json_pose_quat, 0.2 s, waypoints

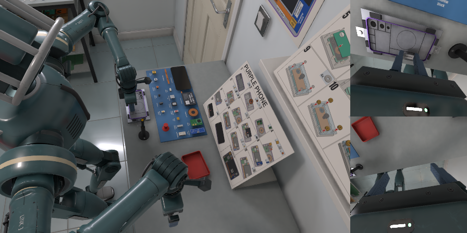R 358 -320 281, 0 0 -100, 0 -100 0, 110. L 305 204 39, 0 0 -100, -1 -100 0, 27. Base. Camera 302 -531 1004, 16 55 -82, 97 -22 4
{"right": {"position": [0.358, -0.320, 0.281], "rotation": [0.000, -1.000, 0.000, 0.000], "gripper": 0.110}, "left": {"position": [0.305, 0.204, 0.039], "rotation": [0.001, -1.000, 0.005, 0.001], "gripper": 0.027}, "base": [0.000, 0.000, 0.000]}

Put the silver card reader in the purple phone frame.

{"left": {"position": [0.302, 0.204, 0.029], "gripper": 0.025}}
